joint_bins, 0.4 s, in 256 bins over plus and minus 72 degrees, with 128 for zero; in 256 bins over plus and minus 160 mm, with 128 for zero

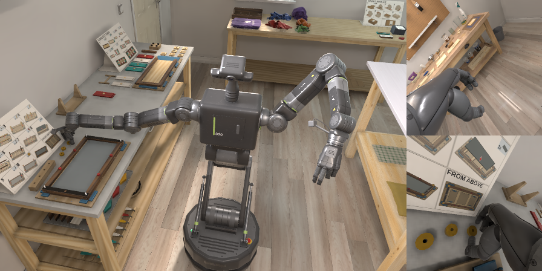R joints -5 64 60 46 5 -78 53, 81 -904 12, 0 0 -100, -49 -87 0, 18, tips 17 24 107, 17 70 108, 7 43 74, -9 40 66, -22 39 60. L joints 21 147 -27 120 -19 37 146, 331 392 272, 0 0 -100, -95 30 0, 46, tips 15 -16 124, 24 -77 125, 6 -77 125, -10 -40 66, -22 -39 60. Torso joints 295. Base. Camera 1238 105 1119, -77 -15 -62, -20 98 1

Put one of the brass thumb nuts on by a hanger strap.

129 127 126 126 128 131 129 48 128 128 128 128 128 128 128 128 128 128 128 128 128 128 128 128 128 128 128 128 128 128 122 128 128 128 128 128 128 128 128 128 128 128 128 128 128 128 128 128 128 128
